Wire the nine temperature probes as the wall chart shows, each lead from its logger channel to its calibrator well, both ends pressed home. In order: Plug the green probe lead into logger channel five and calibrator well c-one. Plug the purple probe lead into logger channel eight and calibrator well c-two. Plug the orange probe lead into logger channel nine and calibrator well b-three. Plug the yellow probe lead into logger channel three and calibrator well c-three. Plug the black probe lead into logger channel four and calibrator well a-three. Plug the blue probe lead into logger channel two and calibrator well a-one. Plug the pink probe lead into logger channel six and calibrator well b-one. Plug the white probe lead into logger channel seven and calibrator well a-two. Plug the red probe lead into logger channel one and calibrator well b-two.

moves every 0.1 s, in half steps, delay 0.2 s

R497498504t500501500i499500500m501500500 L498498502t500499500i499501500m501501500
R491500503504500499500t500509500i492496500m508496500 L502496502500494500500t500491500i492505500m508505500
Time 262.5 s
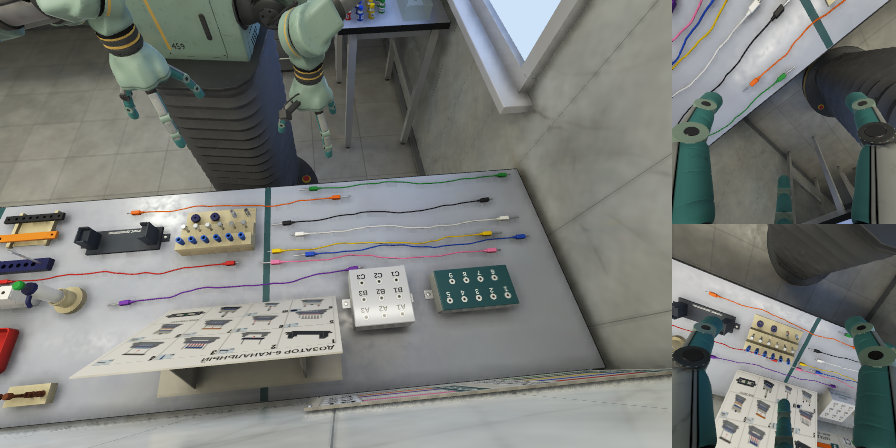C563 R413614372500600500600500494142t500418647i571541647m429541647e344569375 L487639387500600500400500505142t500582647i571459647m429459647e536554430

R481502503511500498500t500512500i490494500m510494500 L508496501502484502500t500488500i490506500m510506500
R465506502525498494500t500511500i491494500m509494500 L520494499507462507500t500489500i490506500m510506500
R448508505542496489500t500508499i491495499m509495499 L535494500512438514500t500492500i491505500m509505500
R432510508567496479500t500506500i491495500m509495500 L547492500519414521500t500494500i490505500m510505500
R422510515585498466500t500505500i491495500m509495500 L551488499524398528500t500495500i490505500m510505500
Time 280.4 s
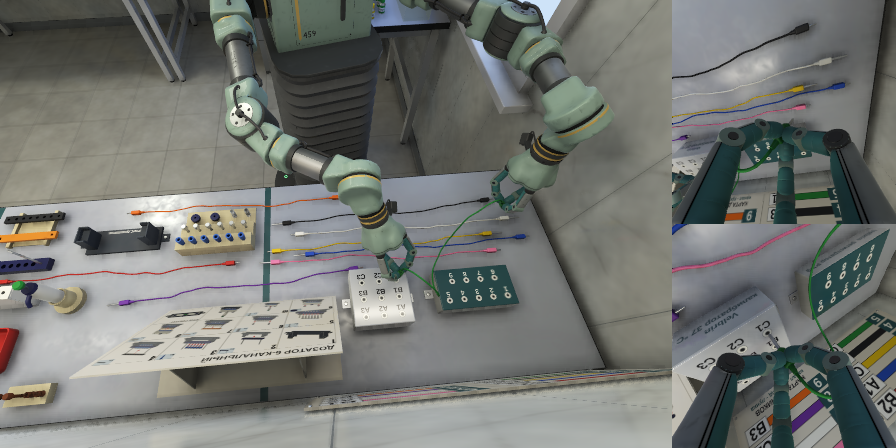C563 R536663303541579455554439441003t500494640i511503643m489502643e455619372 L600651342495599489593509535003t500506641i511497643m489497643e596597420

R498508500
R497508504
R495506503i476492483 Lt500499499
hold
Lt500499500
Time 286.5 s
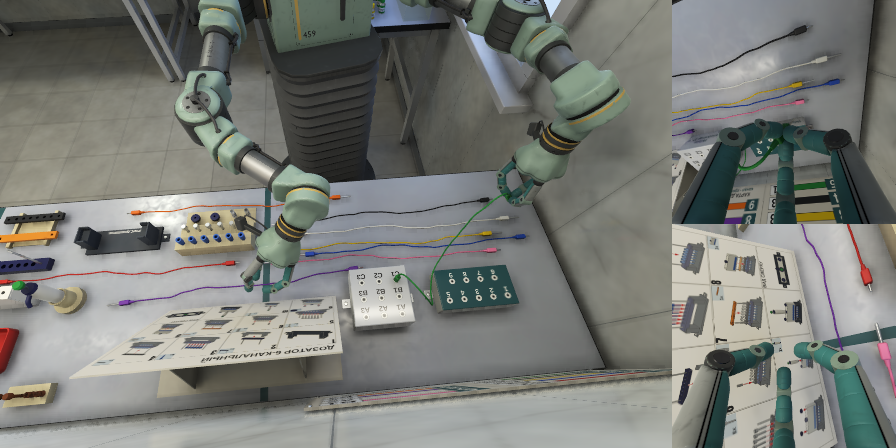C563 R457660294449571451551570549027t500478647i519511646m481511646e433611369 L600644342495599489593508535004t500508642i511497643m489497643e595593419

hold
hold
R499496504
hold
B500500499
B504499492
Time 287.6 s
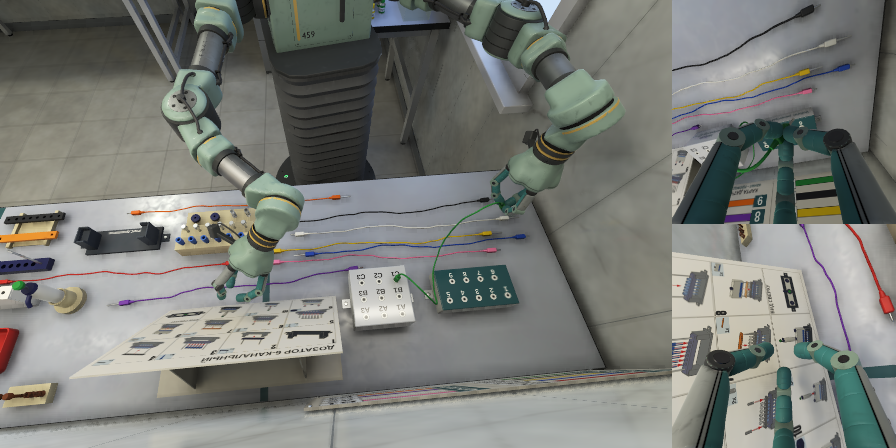C563 R441661290447570453553571546027t500478647i519511646m481511646e424611368 L593643333494599488595509529004t500508642i511497643m489497643e591593409

B532493427
B530493431
B526494440
B521495453
B514497468
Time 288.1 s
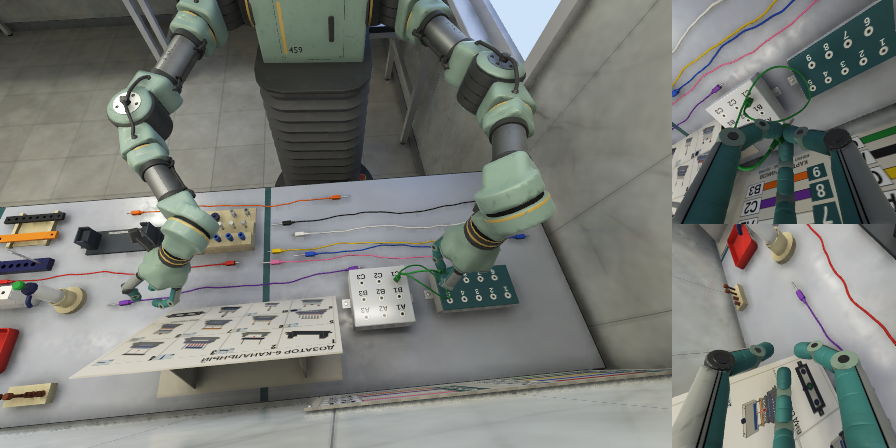C563 R395662289437571468563571532027t500478647i519511646m481511646e397611371 L552644294492599491600508505004t500508642i511497643m489497643e570593370

B507499485
L505496509
hold
hold
hold
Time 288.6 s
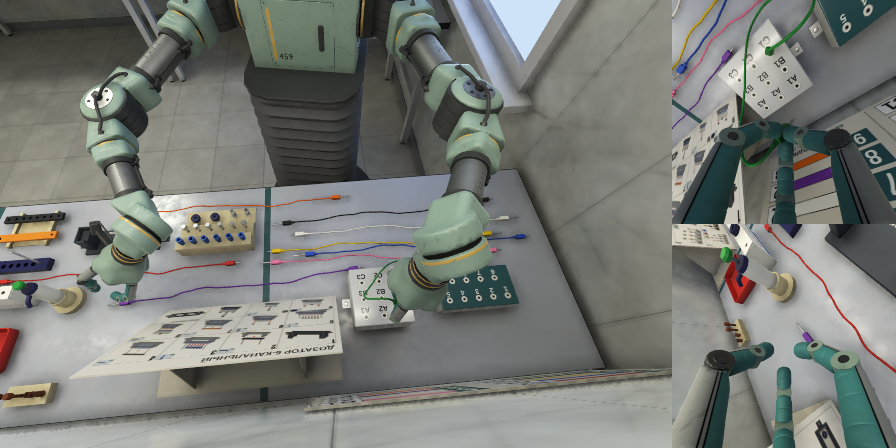C563 R376662293434571474566570525027t500478647i519511646m481511646e386611374 L532644282492599492600508495004t500508642i511497643m489497643e559593355

hold
hold
hold
hold
hold
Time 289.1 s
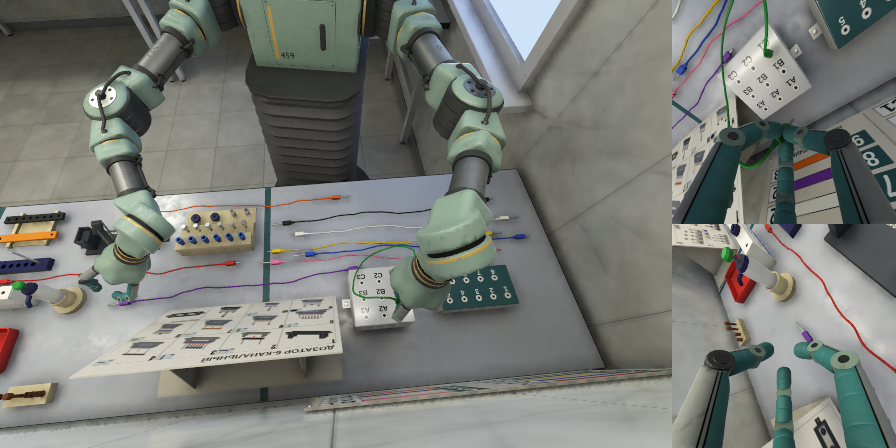C563 R376662293434571474566571526027t500478647i519511646m481511646e387611373 L533644282491599491600508495004t500508642i511497643m489497643e558593355

hold
hold
hold
R501502506 L503484507
R503512509 L511468508499496504500
R502538511500502500500 L532456514498490510500
